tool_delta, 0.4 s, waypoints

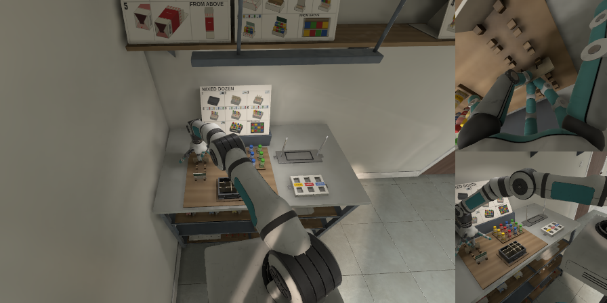R -163 900 709, 0 100 0, -5 0 100, 7, tips 0 -10 147, 113 -36 129, 7 10 147, -7 10 147, -110 -36 131. Base. Camera 961, 0 77 64, 100 0 0

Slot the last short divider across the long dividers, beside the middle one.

R500500500500500500493t500505498i500500500m496495499r505495500l497499497 B500500500
